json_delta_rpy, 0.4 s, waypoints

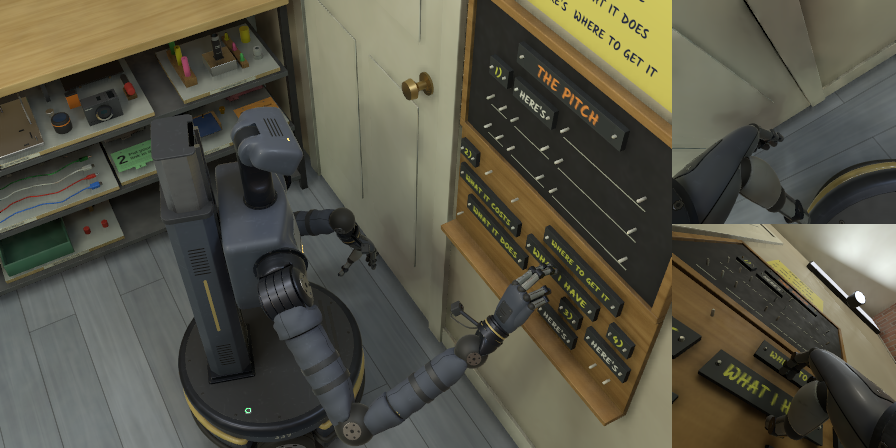R 625 -352 822, 96 29 2, -2 -1 100, 62, tips 15 8 124, 24 85 126, 6 85 126, -10 40 66, -21 39 59. L 293 169 332, -32 -13 -94, -86 -36 35, 96, tips 15 12 123, 21 -106 124, 4 -106 125, -13 -107 122, -28 -104 102. Base. Camera 72 -1356 2207, 7 67 -73, 98 -17 -6

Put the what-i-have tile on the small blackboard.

{"right": {"position": {"x": 24.6, "y": 6.2, "z": -2.7}, "rotation": {"roll": 0.1, "pitch": 0.3, "yaw": 0.0}, "grip": 0.65, "thumb": {"thumb_x": 0.1, "thumb_y": 0.1, "thumb_z": 0.0}, "index": {"index_x": 0.0, "index_y": 0.5, "index_z": 0.0}, "middle": {"middle_x": 0.0, "middle_y": 0.2, "middle_z": 0.0}, "ring": {"ring_x": 0.0, "ring_y": 0.7, "ring_z": 0.0}, "little": {"little_x": -0.7, "little_y": 0.4, "little_z": -0.3}}, "left": {"position": {"x": 0.0, "y": 0.1, "z": 0.0}}}
